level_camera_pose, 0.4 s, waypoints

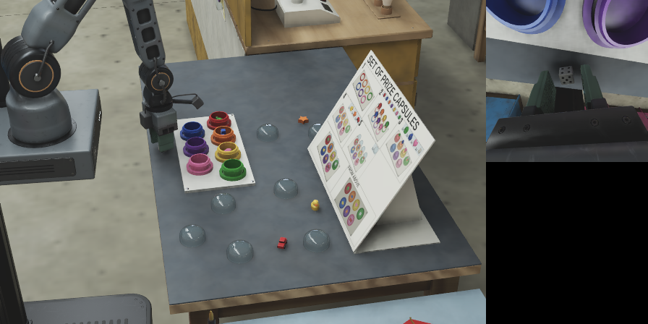R -230 1064 1737, 0 100 1, 50 0 -87, 38. Base. Camera 1084, -1 55 84, 100 2 0
R443766684500600501550500413038 B500500500

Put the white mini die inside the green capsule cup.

R442767684500600501550500414016
